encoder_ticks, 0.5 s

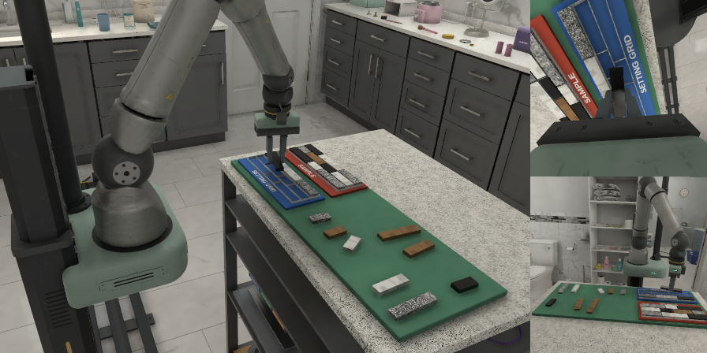R joints 4 25 30 118 -19 41 -38, 451 153 71, 0 0 -100, -97 25 -1, 22. Torso joints 523. Base. Camera -64 -863 643, 38 79 -49, 91 -42 2
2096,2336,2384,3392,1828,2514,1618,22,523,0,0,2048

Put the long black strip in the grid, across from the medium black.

2045,2364,2423,3396,1785,2503,1559,0,523,0,0,2048
